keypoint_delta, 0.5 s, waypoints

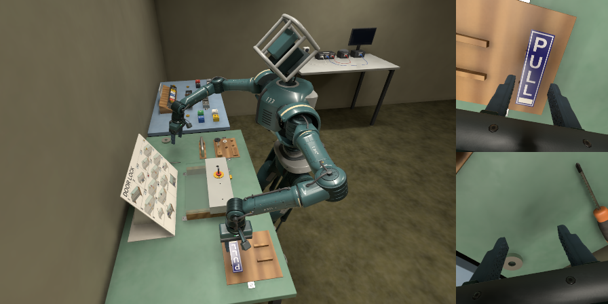R -317 789 1215, -18 98 3, -32 -3 -95, 72. L 15 819 519, -1 100 1, -99 0 -14, 47. Base. Camera 887, -1 59 81, 100 1 0

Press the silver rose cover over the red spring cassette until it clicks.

R413539614459493502506498492
